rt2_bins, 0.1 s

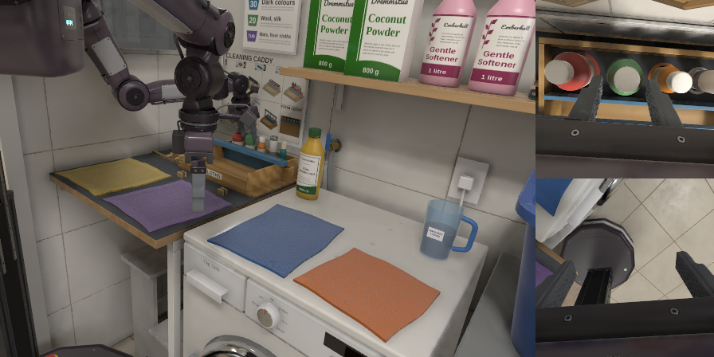R 384 -222 1044, 0 0 -100, 0 -100 0, 110. L 590 497 977, 29 24 -93, 64 -77 0, 47. Base. Camera 367 -879 1321, 21 91 -35, 98 -19 8

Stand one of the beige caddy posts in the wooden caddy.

0 128 128 128 128 128 128 0 122 126 139 134 129 130 152 128 128 128
